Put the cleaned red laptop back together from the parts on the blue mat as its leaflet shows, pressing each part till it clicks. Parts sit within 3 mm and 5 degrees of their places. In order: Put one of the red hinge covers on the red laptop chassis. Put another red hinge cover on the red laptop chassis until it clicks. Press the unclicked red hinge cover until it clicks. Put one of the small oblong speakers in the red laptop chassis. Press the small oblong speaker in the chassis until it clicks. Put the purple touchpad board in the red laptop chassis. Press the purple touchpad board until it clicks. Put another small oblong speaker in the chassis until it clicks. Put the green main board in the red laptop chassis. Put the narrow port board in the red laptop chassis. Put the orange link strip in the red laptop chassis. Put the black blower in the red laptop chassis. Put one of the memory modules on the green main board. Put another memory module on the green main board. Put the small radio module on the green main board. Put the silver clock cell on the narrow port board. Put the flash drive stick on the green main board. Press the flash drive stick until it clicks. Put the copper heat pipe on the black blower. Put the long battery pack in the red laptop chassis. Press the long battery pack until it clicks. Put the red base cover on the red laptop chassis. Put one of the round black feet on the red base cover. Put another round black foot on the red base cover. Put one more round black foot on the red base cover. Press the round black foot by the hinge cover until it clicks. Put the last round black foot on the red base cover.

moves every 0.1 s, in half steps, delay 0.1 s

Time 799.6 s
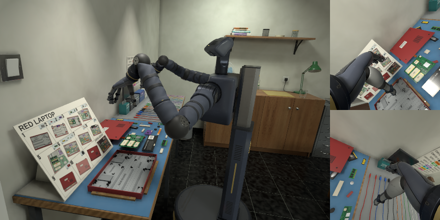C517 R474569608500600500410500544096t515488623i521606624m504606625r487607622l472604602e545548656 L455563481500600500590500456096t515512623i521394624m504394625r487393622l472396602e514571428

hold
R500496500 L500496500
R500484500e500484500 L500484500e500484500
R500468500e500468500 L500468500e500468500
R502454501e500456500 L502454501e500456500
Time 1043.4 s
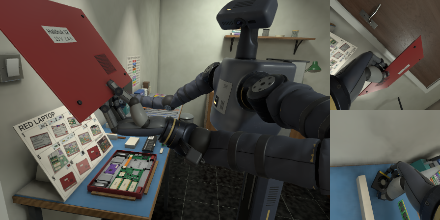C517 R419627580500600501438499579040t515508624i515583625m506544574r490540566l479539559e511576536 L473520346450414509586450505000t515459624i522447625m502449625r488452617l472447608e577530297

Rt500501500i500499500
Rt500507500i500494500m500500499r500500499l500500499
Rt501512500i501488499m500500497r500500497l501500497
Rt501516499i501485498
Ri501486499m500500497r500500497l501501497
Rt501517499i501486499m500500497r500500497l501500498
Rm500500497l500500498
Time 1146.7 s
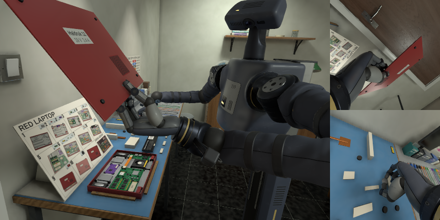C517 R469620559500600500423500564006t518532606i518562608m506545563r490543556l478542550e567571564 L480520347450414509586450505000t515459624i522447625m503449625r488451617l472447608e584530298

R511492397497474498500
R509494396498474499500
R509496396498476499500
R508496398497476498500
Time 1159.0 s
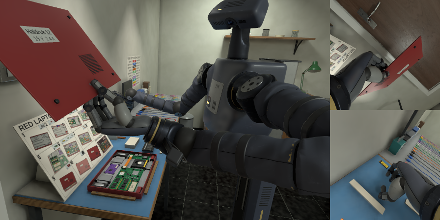C517 R431616578473596496489501599018t517523607i517571608m507543575r490541566l478539559e526587543 L465520346450414509586450505000t515459624i522447625m503449625r488452618l472447608e569531297

R474522591502532507500
R475526582502528507500
R480530565504522505500
R487532543503516502500
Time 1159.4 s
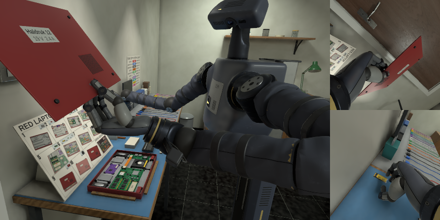C517 R424622600467594504514501599018t517523607i517571608m507543575r490541566l478539559e509577541 L465520346450414509586450505000t515459624i522447625m503449625r488452618l472447608e569530297

R494528521
R496520505
R498510499502500501500
hold
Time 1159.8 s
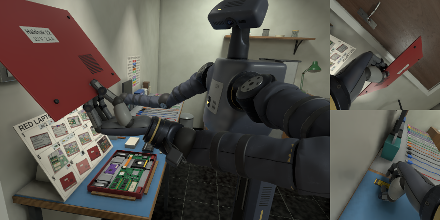C517 R422627604467594506519500598018t517523607i517571608m507543575r490541566l478539559e506575539 L465520346450414509586450505000t515459624i522447625m503449625r488452618l472447608e569531297

Lr500503498
hold
hold
R500510497
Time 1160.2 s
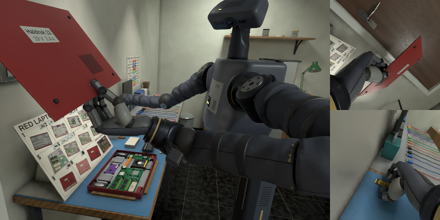C517 R422627604467594506519500598018t517523607i517571608m507543575r490541566l478539559e506575539 L465520346450414509586450505000t515459624i522447625m503449625r488452617l472447608e569531297

R500520497
R500520497
R500514500
R500508500
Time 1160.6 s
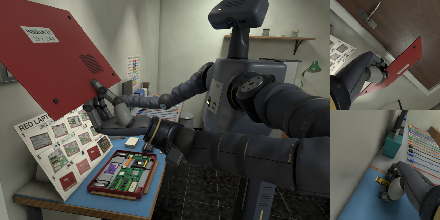C517 R422630603467594506519500598018t517523607i517571608m507543575r490541566l478539559e505575538 L465520346450414509586450505000t515459624i522447625m503449625r488452617l472447608e569531297

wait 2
R500502500
hold
R500502500
hold
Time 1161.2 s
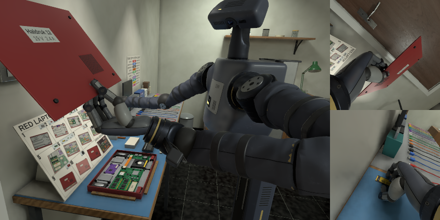C517 R422632603467594506519500598018t517523606i517571608m507543575r490541566l478539559e504575538 L465520346450414509586450505000t515459624i522447625m503449625r488452617l472447608e569531297

hold
R500502500500498500500
hold
Ri500499500
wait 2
R500502500499500502500
hold
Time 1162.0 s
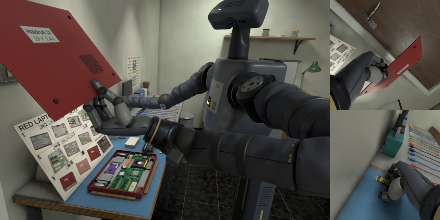C517 R422632603466594506518500598018t517524606i517570608m507543575r490541566l478539559e505575538 L465520346450414509586450505000t515459624i522447625m503449625r488452617l472447608e569531297

hold
hold
Ri500501500
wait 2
Rt499499500
hold
Ri500500501
hold
Rt500499501
hold
Rt500500501
R500504500501500498500
R500504500504502498500i499501500
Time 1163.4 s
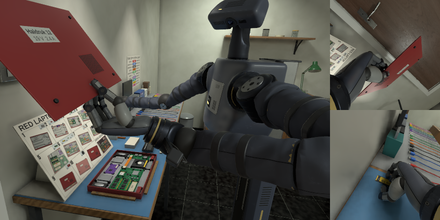C517 R422632603466594506518501598018t517523607i517570608m507543575r490541566l478539559e505575538 L465520346450414509586450505000t515459624i522447625m503449625r488452617l472447608e569531297

hold
hold
Rt501504500i501495500
Rt501505500
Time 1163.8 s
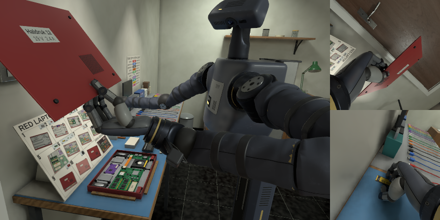C517 R422632603467594507519499598019t517523606i517571608m507543575r490541566l478539559e505575538 L465520346450414509586450505000t515459624i522447625m503449625r488452617l472447608e569531297

Ri501495500
Ri500495500
Ri500495500
Rt500502500i501495500
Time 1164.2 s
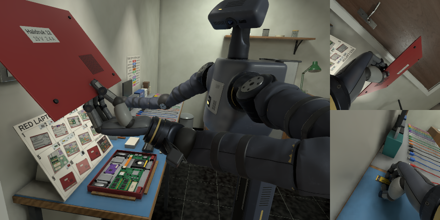C517 R422632603467594507519499598011t518527606i518565608m507543575r490541566l478539559e505575538 L465520346450414509586450505000t515459624i522447625m503449625r488452617l472447608e569531297

Rt500503500i501495500
Rt500504500i501495500
Rt499501500i500498499
Rt499503498i500496497m500500497r500500498l501501498
Rt500504497i501495496r500500497
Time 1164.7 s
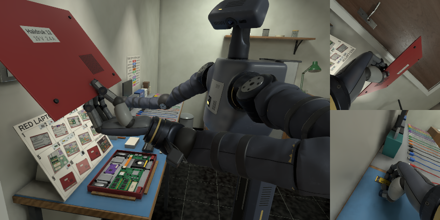C517 R422632603466594508519499598008t518529607i518561609m507543574r490541566l478539559e505575538 L465520346450414509586450505000t515459624i522447625m503449625r488452617l472447608e569531297

Rt500504498m500500497l501501497
Ri501494497m500500497r500500497 Lt503460475m502515491r501502499
Rm500500497r500500497l501500498
Rm500500497l500500498
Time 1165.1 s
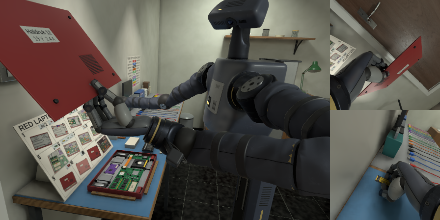C517 R422632603467594508519499598008t518530607i518562608m507543570r490541562l479540556e505575538 L465520346450414509586450505000t515459624i522447625m503449625r488452617l472447608e569531297

R500502503m500500497r500500497l500500498
R500492503
R503482500500502500500m500500497r500501497l500501498
R508474489500512500500t499501498i501495498l500501498
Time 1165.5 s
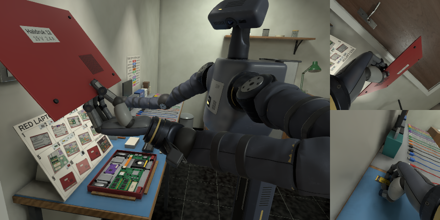C517 R422631603467594508519499598008t518530607i518562608m507543567r490541559l479540554e505576538 L465520346450414509586450505000t515459624i522447625m504449625r489452617l472447608e569531297

R518472476500522500500t499500499i501496499m500501499r500501499l500501499
R529478462500536500500i501496498m500501501r500501501l500500501
R538486454500546500500t499501499
R540490448500550500500t499502499
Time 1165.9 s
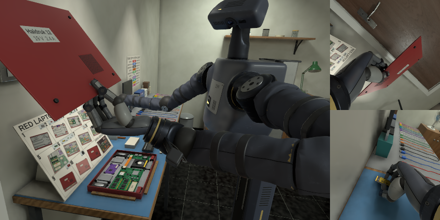C517 R426626599468594513535499594009t518529607i518561608m507544565r490542558l478541553e507579537 L465520346450414509586450505000t515459624i522447625m504449625r489452617l472447608e569531297

R542494444499554502500t500503498i501496498
R542496444499556502500i501495498m500500499r500500499l501500499e489510474
R542500444498554499500t500504498m500500498r500500498
R540502448498552499500r500501498l500501498
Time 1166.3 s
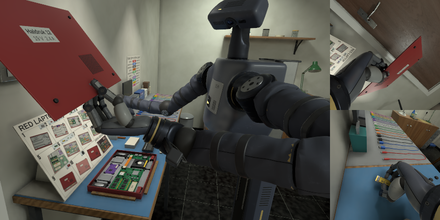C517 R437624586476594526572500569008t518529607i518562608m507544566r490542558l479541553e507584530 L465520346450414509586450505000t515459624i522447625m503449625r489452617l472447608e569530297

R538506451498550499500t499503498m500501498
R532508459498542499500r499501499
R524510468500532500500
R516514482500520500500i500495497
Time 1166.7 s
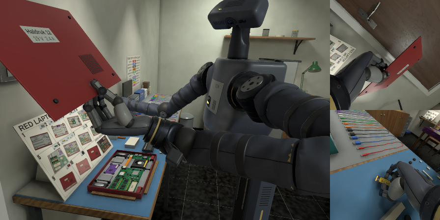C517 R445625578485594531590500544009t518530607i518562609m507545563r490543557l478542551e505585525 L465520346450414509586450505000t515459624i522447625m504449625r489452617l472447608e569530297

R508518493t500500499i500496498m500499501r500499500
R501512498498502499500m500499502r500499502l501499502
Rm500499503r500499503
R500500500m500499503l501499502
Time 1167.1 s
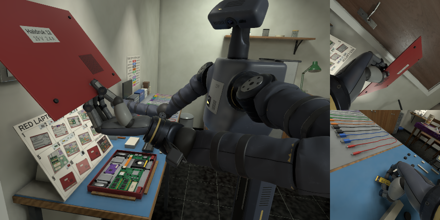C517 R447628575488594532594500535009t518529607i518562608m507544565r490542558l478541552e504585523 L465520346450414509586450505000t515459624i522447625m504449625r489452617l472447608e569530297

hold
hold
R500506500500498503500
R501510498501496506500
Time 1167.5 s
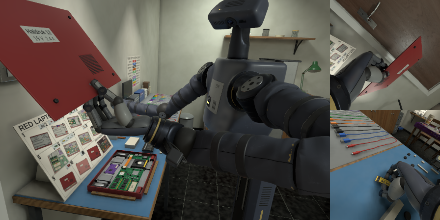C517 R447628575488594532593500535008t518529607i518561608m507544567r490542560l479541554e504585523 L465520346450414509586450505000t515459624i522447625m504449625r489452617l472447608e569530297

R502514497501496506500
R501516498
hold
R500504500
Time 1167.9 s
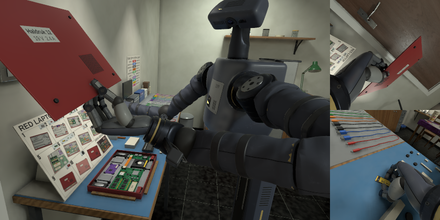C517 R447631575484593532593503537008t518529607i518561608m507544567r490542560l479541554e506588523 L465520346450414509586450505000t515459624i522447625m504449625r489452617l472447608e569530297

hold
hold
Ri500499499
Rt500501500i500500501
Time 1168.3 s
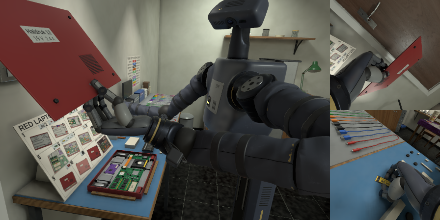C517 R447631575484593532593503537009t518529607i518561608m507544567r490542560l479541554e506588523 L465520346450414509586450505000t515459624i522447625m504449625r489452617l472447608e569530297

Rt500498500i500502500
Rt500496500i500503500
Rt499495500i499505500
Ri499505500
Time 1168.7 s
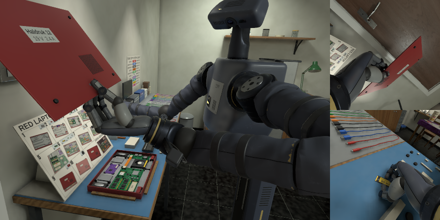C517 R447632575484593532593503538012t518526607i518563608m507544567r490542560l479541554e506588523 L465520346450414509586450505000t515459624i522447625m504449625r489452617l472447608e569530297

Rt500499500
Ri499503501
R500494500
R500486500i500502501
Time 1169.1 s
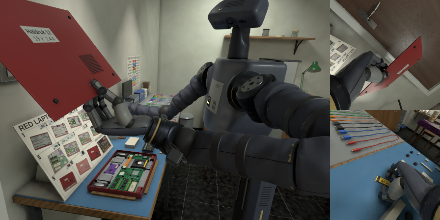C517 R447631575484593532593503537016t518524607i517568608m507544567r490542560l479541554e506588523 L465520346450414509586450505000t515459624i522447625m504449625r489452617l472447608e569530297

R500484503t500501500i500502500m500500502r500500502l500500502
Ri500501499m500500504
Ri500500499m500500505
Rm500500504r500500502l500500502
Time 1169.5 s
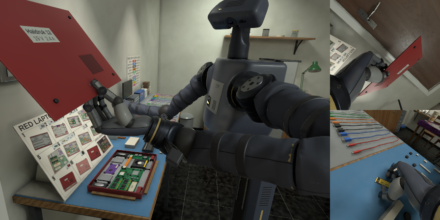C517 R447629575484593532593503537016t518525607i517569608m507543570r490542561l478540556e506588523 L465520346450414509586450505000t515459624i522447625m504449625r489452617l472447608e569530297

Rm500500503
R500496500500494500500t499498499i500502500r500500502
R500490500498482499500r500500502l500500501
R502488501497470498500i500501500l500500501
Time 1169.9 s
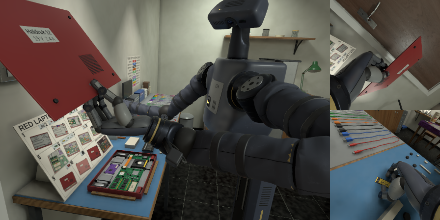C517 R447628575483594530590503543018t517524606i517570608m507543574r490542564l478540557e508589524 L465520346450414509586450505000t515459624i522447625m503449625r489452617l472447608e569530297

R503488502497458498500
R503490502495450496500r500499501e557520528
R503492502495444496500l501499501
R502494504496442495500
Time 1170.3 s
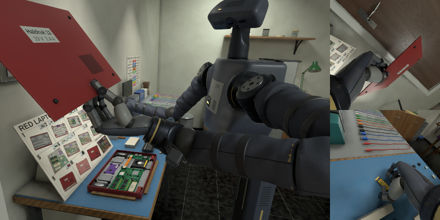C517 R447626575476595520569502573019t517523606i517570608m507543574r490541565l478540558e519593530 L465520346450414509586450505000t515459624i522447625m504449625r489452617l472447608e569531297

R502496504496442495500r500499501 Lt504460474i498522488r500501499
R500496503495442494500
R499494504498442493500l500500501
R499496504499444494500e552488540
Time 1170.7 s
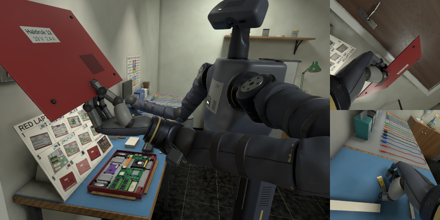C517 R447625575475597506530501595019t517523606i517570608m507543574r490540566l479539559e531593537 L465520346450414509586450505000t515459623i520446625m503449625r489452617l472447608e569530297

R500498503498444493500
R500498503498442493500
R499496502499442494500
R499496502502442494500 Lt503461475i499522489r499500500
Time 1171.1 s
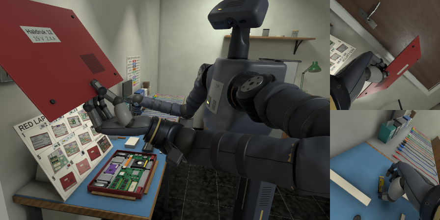C517 R447625575479598497492502600019t517523606i517570608m507543574r490540566l478539560e538591544 L465520346450414509586450505000t515459623i520446625m503449625r489452617l472447608e569530297

R499498502502442494500
R500498503502442494500
R499498502504442495500e532464537
R499500502504442495500
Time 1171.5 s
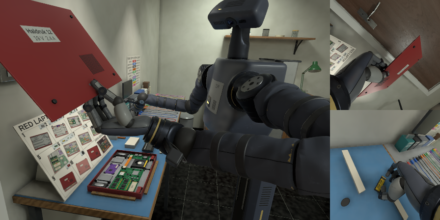C517 R447624575488599491445501584019t517523606i517570608m507543574r490540566l478539560e548583554 L465520346450414509586450505000t515459623i521446625m503449625r487451617l472447608e569531297

R500500500504444495500
R500498500504444495500 Li498523488r501500500
R499498502505442496500
R499500502506442499500
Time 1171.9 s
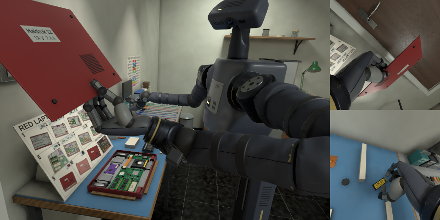C517 R447624576496600491415501552019t517523606i517570608m507543574r490540566l478539560e551574560 L465520346450414509586450505000t515459623i521446625m503449625r488451617l472447608e569531297

R500500500506442499500
R500502500507442498500
R500502500507442498500
R500500500506442499500
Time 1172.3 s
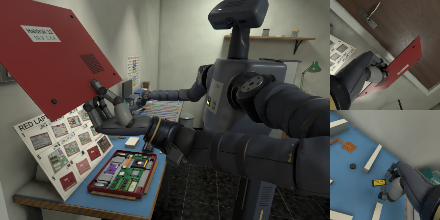C517 R447625576500600495401501510019t517523606i517570608m507543574r490540566l478539560e549567564 L465520346450414509586450505000t515459623i521446625m503449625r488451617l472447608e569531297

R501500498504444501500
R501502498506450502500
R501504498506458502500
R500508500503468500500
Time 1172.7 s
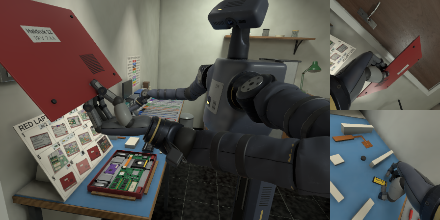C517 R447625576500600499403500476019t517523606i517570608m507543574r490540566l478539560e546567564 L465520346450414509586450505000t515459623i521446625m503449625r488451617l472447608e569531297

R500514500500482500500
R500512500502492501500
R501506498
R501502498500500500500
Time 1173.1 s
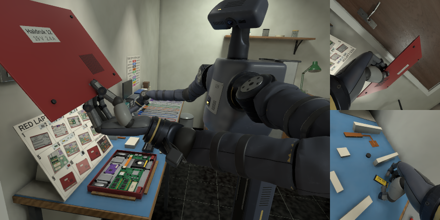C517 R447627576500600501407500464019t517523606i517570608m507543574r490540566l478539560e543569563 L465520346450414509586450505000t515459623i521446625m503449625r488451617l472447608e569531297

hold
R500500500
hold
hold
R497510500500502500500
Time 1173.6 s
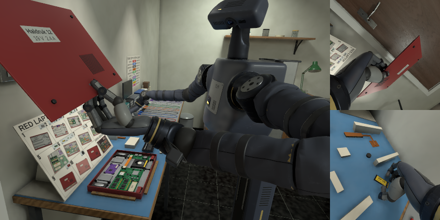C517 R447627575500600500407500464019t517523606i517570608m507543574r490540566l478539560e543569563 L465520346450414509586450505000t515459623i521446625m503449625r488451617l472447608e569531297

R496520499500504500500
R496522499
R497516500500502500500
R500510500
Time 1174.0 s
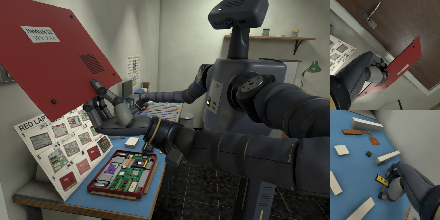C517 R446631575500600500406500466019t517523606i517570608m507543574r490540566l478539560e542571561 L465520346450414509586450505000t515459623i521446625m503449625r488451617l472447608e569531297

hold
hold
hold
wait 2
R502502501499500502500
